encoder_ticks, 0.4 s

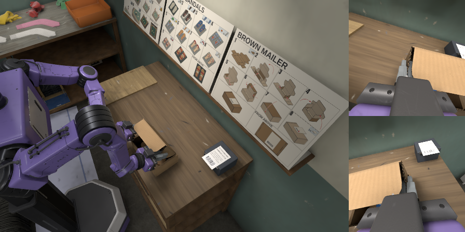R joints 123 4 7 124 -25 72 -28, 531 -184 952, 86 15 -48, 16 -99 -2, 6. L joints 62 12 80 104 -129 -132 158, 490 -4 953, 84 23 -48, 28 -96 3, 6. Torso joints 835. Base. Camera 375 -688 1884, 24 57 -78, 92 -40 -1
3447,2093,2128,3463,1762,2873,1727,6,2755,2186,2963,3228,578,541,3842,6,835,0,0,2048

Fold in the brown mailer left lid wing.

3338,2048,2071,3434,1586,3134,1671,0,2749,2172,2860,3215,472,508,3900,22,835,0,0,2048
